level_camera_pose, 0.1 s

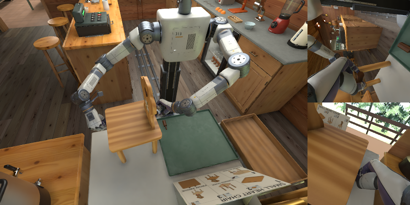R -281 733 444, 32 94 10, 30 -1 -95, 0, tips 34 65 102, 21 42 63, 5 40 64, -10 38 59, -22 37 55. L 8 705 524, -74 64 -19, 26 0 -97, 14, tips 16 -28 124, 15 -69 125, 6 -44 63, -10 -42 56, -22 -42 51. Base. Camera 916, 0 76 65, 100 1 0
R430683361532594510530499405000t500500500i500500500m500500500r500500500l500500500 L502676381426564481526500403014t500500500i500500500m500500500r500500500l500500500 B500500500

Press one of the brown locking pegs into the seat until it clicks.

Rt500500499i500500501r501500500l500501500 L502676381426564481526500403015t499502500i500501500m500500507r501503505l501502505
